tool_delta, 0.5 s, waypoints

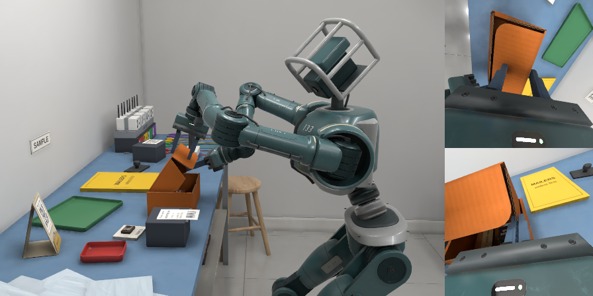R -119 476 1659, -93 36 10, 12 3 99, 2. L -137 396 1551, -36 93 1, -93 -36 3, 47. Base. Camera 590, 0 24 97, 100 1 0

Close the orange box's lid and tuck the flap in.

R500499495501496500510 L500498503501500500499 B500500500
